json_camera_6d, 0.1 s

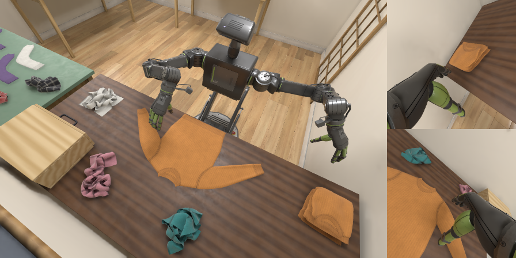R -143 -47 856, -5 56 83, -48 72 -51, 96, tips 15 -12 123, 21 106 124, 4 106 125, -13 107 122, -28 104 102. L 606 100 803, -5 56 83, -51 -73 46, 96, tips 15 12 123, 21 -106 124, 4 -106 125, -13 -107 122, -28 -104 102. Base. Camera 886, 5 -56 -83
{"right": {"position": [-0.143, -0.047, 0.856], "rotation": [0.877, 0.421, -0.231, -0.478, 0.715, -0.510], "gripper": 0.096, "thumb": [0.015, -0.012, 0.123], "index": [0.021, 0.106, 0.124], "middle": [0.004, 0.106, 0.125], "ring": [-0.013, 0.107, 0.122], "little": [-0.028, 0.104, 0.102]}, "left": {"position": [0.606, 0.100, 0.803], "rotation": [-0.861, 0.398, -0.316, -0.506, -0.727, 0.464], "gripper": 0.096, "thumb": [0.015, 0.012, 0.123], "index": [0.021, -0.106, 0.124], "middle": [0.004, -0.106, 0.125], "ring": [-0.013, -0.107, 0.122], "little": [-0.028, -0.104, 0.102]}, "base": [0.000, 0.000, 0.000]}

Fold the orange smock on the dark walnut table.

{"right": {"position": [-0.144, -0.044, 0.857], "rotation": [0.877, 0.421, -0.231, -0.478, 0.715, -0.510], "gripper": 0.096, "thumb": [0.015, -0.007, 0.124], "index": [0.021, 0.100, 0.125], "middle": [0.004, 0.100, 0.125], "ring": [-0.013, 0.101, 0.122], "little": [-0.028, 0.100, 0.104]}, "left": {"position": [0.595, 0.102, 0.802], "rotation": [-0.870, 0.382, -0.311, -0.491, -0.734, 0.470], "gripper": 0.096, "thumb": [0.015, 0.007, 0.124], "index": [0.021, -0.100, 0.125], "middle": [0.004, -0.100, 0.125], "ring": [-0.013, -0.101, 0.122], "little": [-0.028, -0.100, 0.104]}, "base": [0.000, 0.000, 0.000]}
